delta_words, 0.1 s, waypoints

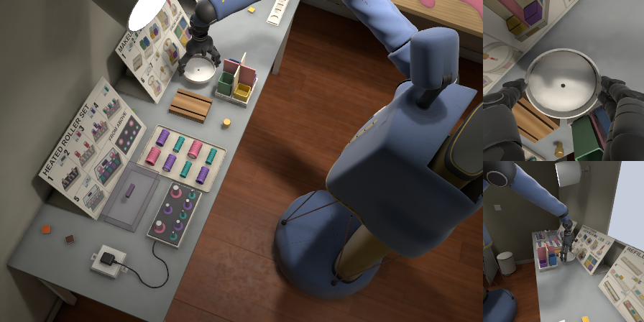R -15 1608 1249, 0 100 0, 89 0 45, 131, tips 0 -79 178, 15 74 179, -15 75 179. Base. Camera 1680, 9 89 45, 99 -10 0

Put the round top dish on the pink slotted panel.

R right 8 up 100 near 7 tipaway 0 close 14t500523503i500483502m500481502 B500500500
